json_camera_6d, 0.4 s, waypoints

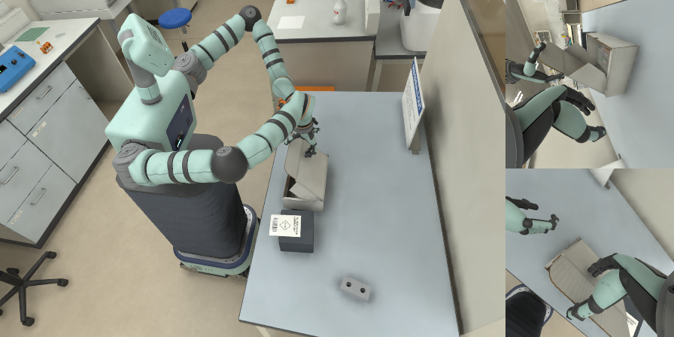R 155 -71 1022, -41 45 79, 88 42 22, 70, tips 13 -2 105, 18 80 106, 3 81 106. L 244 -163 1144, 84 44 33, 12 -74 66, 32, tips 13 -17 104, 18 -61 105, 4 -62 105. Base. Camera 1762, -16 -61 -78
{"right": {"position": [0.155, -0.071, 1.022], "rotation": [0.229, -0.793, 0.565, 0.881, 0.415, 0.225], "gripper": 0.070, "thumb": [0.013, -0.002, 0.105], "index": [0.018, 0.080, 0.106], "middle": [0.003, 0.081, 0.106]}, "left": {"position": [0.244, -0.163, 1.144], "rotation": [-0.536, 0.513, 0.670, 0.124, -0.738, 0.664], "gripper": 0.032, "thumb": [0.013, -0.017, 0.104], "index": [0.018, -0.061, 0.105], "middle": [0.004, -0.062, 0.105]}, "base": [0.000, 0.000, 0.000]}

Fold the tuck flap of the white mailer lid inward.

{"right": {"position": [0.155, -0.071, 1.022], "rotation": [0.230, -0.793, 0.565, 0.880, 0.417, 0.227], "gripper": 0.071, "thumb": [0.013, -0.002, 0.105], "index": [0.018, 0.080, 0.106], "middle": [0.004, 0.081, 0.105]}, "left": {"position": [0.324, -0.124, 1.127], "rotation": [-0.755, 0.402, 0.519, 0.073, -0.734, 0.675], "gripper": 0.033, "thumb": [0.013, -0.016, 0.104], "index": [0.018, -0.062, 0.105], "middle": [0.004, -0.062, 0.105]}, "base": [0.000, 0.000, 0.000]}
